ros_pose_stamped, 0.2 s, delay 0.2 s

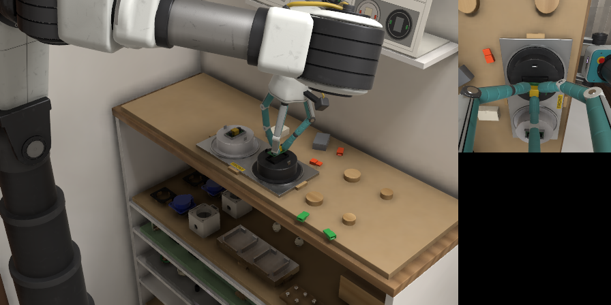R 469 -208 947, 4 21 -98, -87 49 7, 13, tips 0 -13 199, 11 6 199, -12 6 199. Base. Camera -375 -1000 1688, 56 63 -55, 74 -67 -2
pose: {position: {x: 0.4693, y: -0.2076, z: 0.9471}, orientation: {x: -0.497, y: 0.861, z: 0.081, w: 0.071}}
gripper: {position: 0.0132}
thumb: {thumb_x: 0.0000, thumb_y: -0.0132, thumb_z: 0.1989}
index: {index_x: 0.0107, index_y: 0.0061, index_z: 0.1987}
middle: {middle_x: -0.0119, middle_y: 0.0064, middle_z: 0.1994}
base: {forward: 0.0000, left: 0.0000, turn_left: 0.000}

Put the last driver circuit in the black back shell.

pose: {position: {x: 0.4697, y: -0.2076, z: 0.9347}, orientation: {x: -0.508, y: 0.854, z: 0.086, w: 0.079}}
gripper: {position: 0.0000}
thumb: {thumb_x: 0.0000, thumb_y: -0.0070, thumb_z: 0.1969}
index: {index_x: 0.0021, index_y: 0.0027, index_z: 0.1957}
middle: {middle_x: -0.0022, middle_y: -0.0003, middle_z: 0.1954}
base: {forward: 0.0001, left: -0.0001, turn_left: 0.000}
